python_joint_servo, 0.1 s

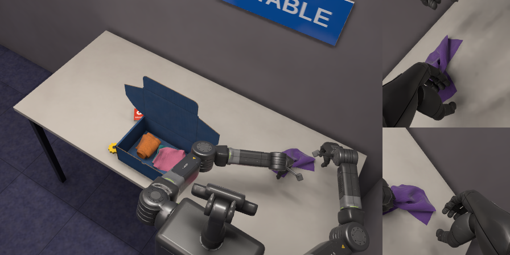R joints 79 28 -68 58 70 -58 2, 687 -184 932, 2 1 -100, 91 42 2, 34, tips 15 22 124, 21 71 125, 4 71 125, -12 72 121, -28 74 109. L joints 74 3 -84 63 42 -65 59, 595 -61 823, -6 1 -100, -99 15 6, 35, tips 14 -22 124, 21 -72 125, 4 -72 125, -13 -72 122, -27 -74 109. Torso joints 284. Base. Camera -364 -123 2297, 51 29 -81, 54 -84 4
right.servo_j([1.375, 0.490, -1.179, 1.018, 1.222, -1.019, 0.031])
right.gripper.move(0.034)
right.move_thumb(0.015, 0.022, 0.124)
right.move_index(0.021, 0.071, 0.125)
right.move_middle(0.004, 0.071, 0.125)
right.move_ring(-0.012, 0.072, 0.121)
right.move_little(-0.028, 0.074, 0.109)
left.servo_j([1.283, 0.051, -1.473, 1.098, 0.740, -1.138, 1.021])
left.gripper.move(0.035)
left.move_thumb(0.014, -0.022, 0.124)
left.move_index(0.021, -0.072, 0.125)
left.move_middle(0.004, -0.072, 0.125)
left.move_ring(-0.013, -0.072, 0.122)
left.move_little(-0.027, -0.074, 0.109)
torso.move(0.284)
base.move(0.000, 0.000, 0.000)

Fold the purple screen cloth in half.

right.servo_j([1.375, 0.491, -1.179, 1.019, 1.222, -1.019, 0.032])
right.move_index(0.021, 0.072, 0.125)
right.move_ring(-0.012, 0.072, 0.122)
right.move_little(-0.028, 0.075, 0.109)
left.servo_j([1.296, 0.050, -1.463, 1.097, 0.751, -1.150, 1.010])
left.move_thumb(0.015, -0.022, 0.124)
